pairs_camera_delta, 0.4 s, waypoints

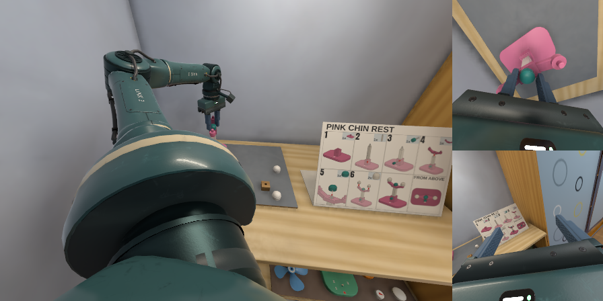R 455 206 -35, 61 -41 68, 79 39 -48, 110. L -56 -108 722, 0 80 59, -67 44 -60, 37. Base. Head 68 36. Camera 526, 0 -81 -59

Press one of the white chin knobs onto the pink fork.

L: position x=+48 y=-26 z=-25 rotation rx=-0.4 ry=+3.3 rz=-0.2 | base forward=+0 left=+0 turn_left=+0.0
